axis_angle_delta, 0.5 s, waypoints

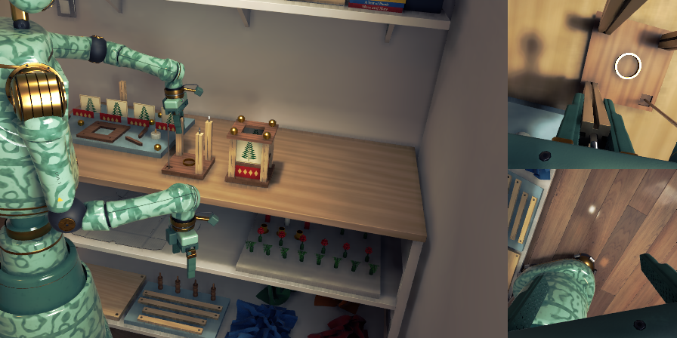R 370 -297 722, 0 0 -100, 0 -100 0, 110. L 541 195 904, 11 -9 -99, -63 -78 0, 22. Base. Camera -17 -1366 1625, 43 77 -47, 89 -46 6

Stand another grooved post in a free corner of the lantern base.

right position: 0.0 0.0 0.0
left position: 0.0 0.0 -0.4; rotation: -0.03 1.00 -0.06 0.4; gripper: 5.0
base: 0.0 0.0 0.0
